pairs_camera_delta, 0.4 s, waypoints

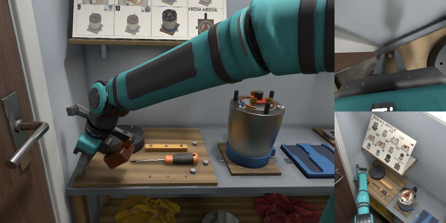R -234 148 666, -44 79 42, 14 -40 91, 24. Base. Camera 451, 3 -91 -41

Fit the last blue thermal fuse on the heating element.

position x=+0 y=+2 z=+1 rotation rx=+0.2 ry=-0.2 rz=-0.4 grip=-18
